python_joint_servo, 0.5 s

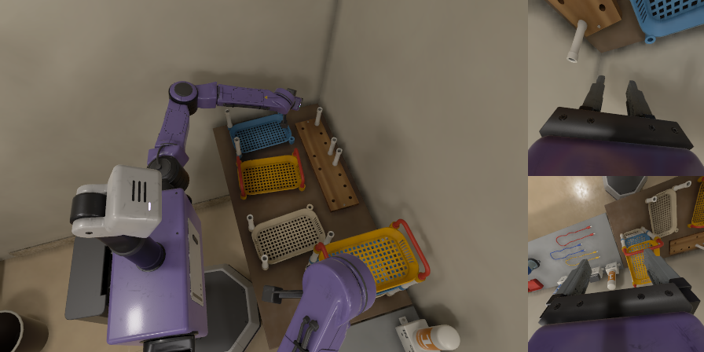R joints 155 36 67 90 16 -142 107, 390 -167 1398, 0 0 -100, 0 100 0, 94. L joints 98 85 69 91 -113 -73 100, 529 654 1023, 37 58 -72, -85 53 -1, 40. Torso joints 834. Base. Camera 292 -225 2051, 5 47 -88, 99 -15 -2
right.servo_j([2.707, 0.637, 1.178, 1.564, 0.280, -2.477, 1.870])
right.gripper.move(0.094)
left.servo_j([1.709, 1.486, 1.210, 1.580, -1.980, -1.271, 1.748])
left.gripper.move(0.040)
torso.move(0.834)
base.move(0.000, 0.000, 0.000)

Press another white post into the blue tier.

right.servo_j([2.716, 0.631, 1.173, 1.554, 0.296, -2.489, 1.874])
left.servo_j([1.619, 1.221, 1.175, 1.223, -1.949, -0.802, 1.287])
torso.move(0.831)
